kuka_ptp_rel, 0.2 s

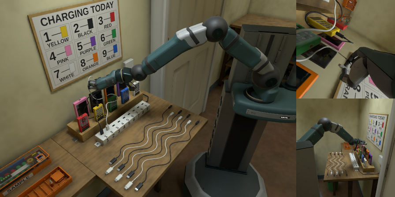R joints 77 46 83 -27 -81, 212 -779 207, -40 -88 -26, 91 -42 1, 1, tips 17 34 107, 19 56 109, 7 44 67. Torso joints 594. Base. Camera 1011 -327 749, -79 -18 -59, -22 98 0

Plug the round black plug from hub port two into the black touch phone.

PTP_REL {A1 -0.12, A2 0.61, A3 0.27, A4 -0.40, A5 0.54}
GRIP(0.0)
SET_thumb({thumb_x 0.3, thumb_y 5.5, thumb_z -2.4})
SET_index({index_x 0.9, index_y -5.9, index_z -3.8})
SET_middle({middle_x 0.0, middle_y -0.1, middle_z -0.2})
